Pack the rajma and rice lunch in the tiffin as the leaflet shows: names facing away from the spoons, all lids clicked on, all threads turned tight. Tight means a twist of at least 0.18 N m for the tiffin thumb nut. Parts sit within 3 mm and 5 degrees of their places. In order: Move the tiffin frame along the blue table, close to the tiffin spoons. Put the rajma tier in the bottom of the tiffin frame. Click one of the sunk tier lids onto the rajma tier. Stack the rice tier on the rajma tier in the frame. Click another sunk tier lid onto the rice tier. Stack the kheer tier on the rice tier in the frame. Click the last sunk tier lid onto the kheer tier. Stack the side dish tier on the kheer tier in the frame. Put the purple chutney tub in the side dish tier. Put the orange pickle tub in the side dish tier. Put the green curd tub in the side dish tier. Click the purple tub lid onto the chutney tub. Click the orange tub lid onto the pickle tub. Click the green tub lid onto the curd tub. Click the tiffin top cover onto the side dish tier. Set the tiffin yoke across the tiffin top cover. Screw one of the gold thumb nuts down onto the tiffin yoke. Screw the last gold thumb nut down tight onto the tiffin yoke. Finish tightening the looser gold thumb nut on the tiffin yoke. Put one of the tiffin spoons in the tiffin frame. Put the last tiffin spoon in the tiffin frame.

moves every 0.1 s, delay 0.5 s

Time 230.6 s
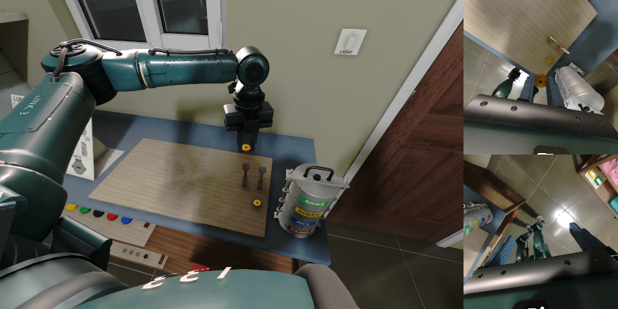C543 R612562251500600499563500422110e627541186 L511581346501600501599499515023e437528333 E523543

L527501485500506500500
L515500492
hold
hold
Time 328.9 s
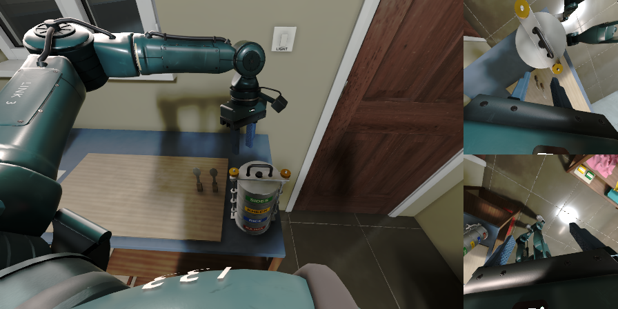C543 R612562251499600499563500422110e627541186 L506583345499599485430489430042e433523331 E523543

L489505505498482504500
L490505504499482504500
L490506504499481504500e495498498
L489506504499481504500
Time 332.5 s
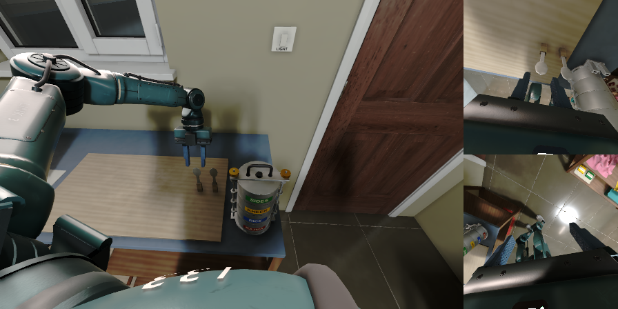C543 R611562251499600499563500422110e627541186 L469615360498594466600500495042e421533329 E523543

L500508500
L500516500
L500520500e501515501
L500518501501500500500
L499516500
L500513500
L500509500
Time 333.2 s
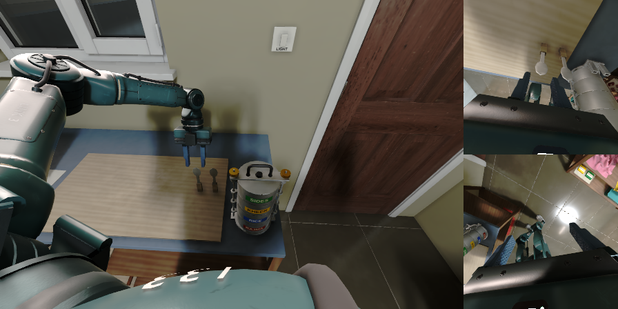C543 R612562251499600499563500422110e627541186 L469617360498594466600500495042e422535330 E523543

hold
hold
L500499500500500500460
L500499500500500500460
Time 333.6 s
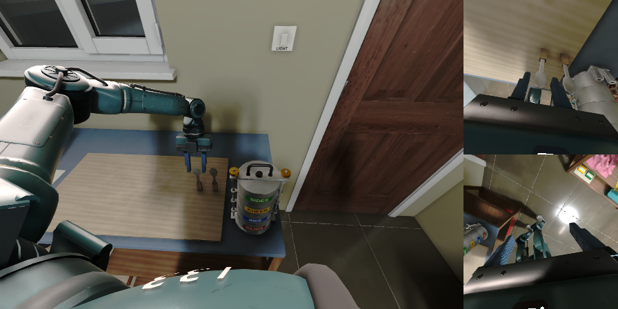C543 R611561251499600499563500422110e627540186 L469624360498594466600500495042e422539330 E523543

L500500500500500500460
L500500500500500500467
hold
hold
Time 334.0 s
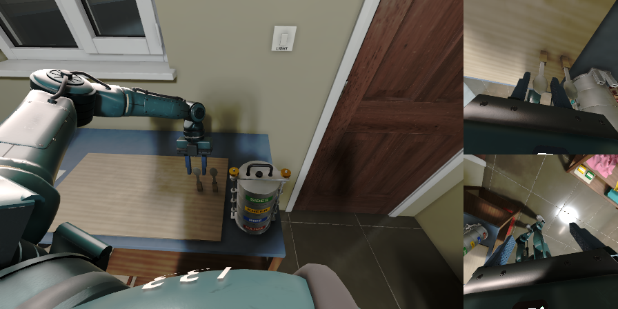C543 R612562251499600499563500422110e627540186 L469625360498594466600500495042e423540330 E523543

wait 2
L500490500
L500479500
L501467500
L500459499
L500452500e492478495
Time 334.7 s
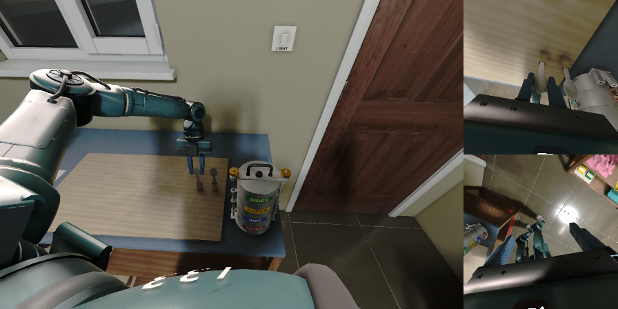C543 R612562251499600499563500422110e627540186 L469625360498594466600500495028e423540330 E523543

L500449500e494477495
L503448499e497479496
L508451499e501481497
L522461499e514484503
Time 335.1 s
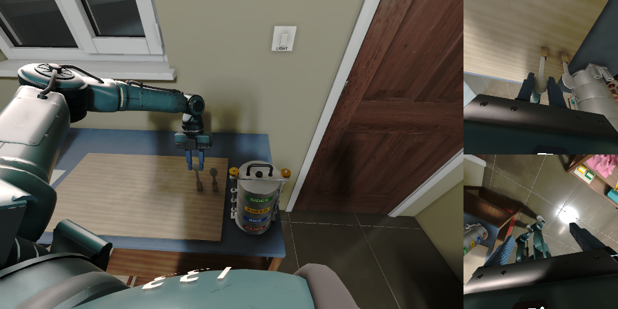C543 R612562251499600499563500422110e627540186 L469615360499594467600500495028e419534329 E523543

L537474499e527488508
L547487499e536494511
L551495499500499500500e540498511
L552500499e542502510
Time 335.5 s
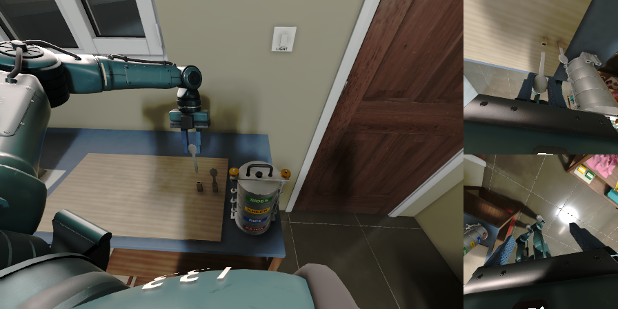C543 R612562251499600499563500422110e627541186 L470594360498594467600500495028e418526327 E523543

L553501498e544503508
L553500498500499499500e546501505
L552501499
L551503499
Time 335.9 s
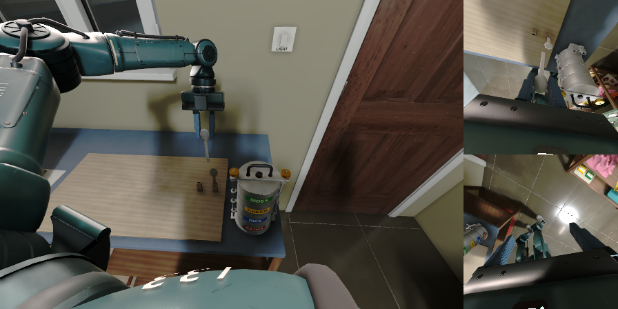C543 R611562251499600499563500422110e627541186 L485584359498594466600500495028e431522331 E523543

L548509498
L533524499
L516540500
L504546501e509522501
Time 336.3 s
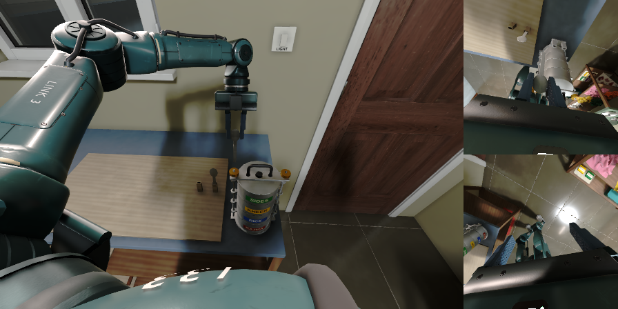C543 R612562251500600499563500422110e627541186 L508584359499594466600500496028e451523333 E523543

L500542501
L500531501
L500522500
L500511500
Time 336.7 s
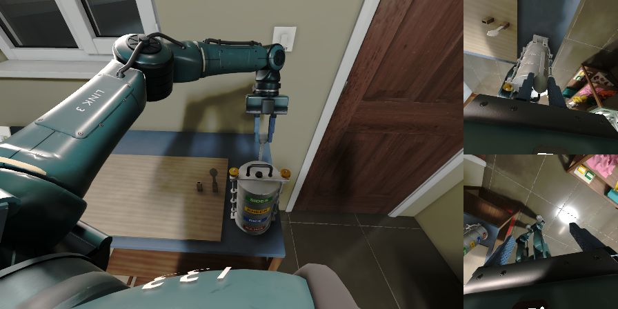C543 R611562251499600499563500422110e627541186 L524591358499594466600500496028e465531333 E523543

hold
hold
hold
hold
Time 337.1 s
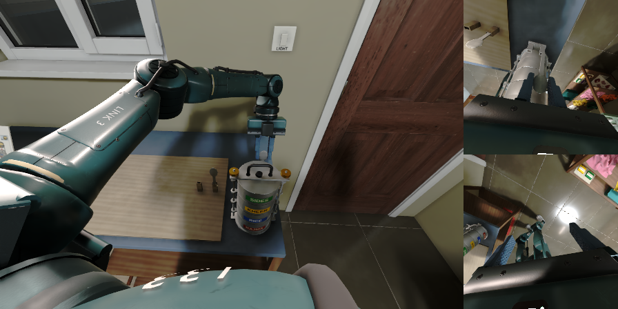C543 R611562251499600499563500422110e627540186 L525607358499594466600499496028e468538333 E523543

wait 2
L499501493500499500500
L499502486
L499503484
L499504486
L499507491
